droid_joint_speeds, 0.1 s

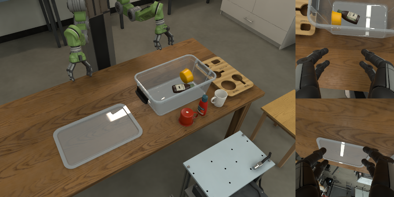R joints 32 -9 84 57 55 -141 -68, 499 -459 986, 33 -20 -92, 3 98 -20, 93, tips 18 -54 146, 18 54 147, -18 54 147, -18 -54 147. L joints -4 -14 95 45 46 -128 133, 580 159 974, 39 -3 -92, -11 -99 -1, 83, tips 18 49 146, 18 -50 147, -18 -50 147, -18 49 146. Torso joints 629. Base. Camera 1599 -861 1939, -53 45 -72, 65 76 0

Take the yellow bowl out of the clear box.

[-0.01, 0.01, -0.01, -0.01, -0.01, 0.00, 0.00, 0.26, 0.000, 0.000, 0.000, 0.000, 0.000, 0.000, 0.000, 0.000, 0.000, 0.000, 0.000, 0.000, 0.01, 0.02, -0.01, -0.01, 0.00, 0.01, -0.01, 0.35, 0.000, 0.000, 0.000, 0.000, 0.000, 0.000, 0.000, 0.000, 0.000, 0.000, 0.000, 0.000, 0.000, 0.011, 0.005, 0.00]
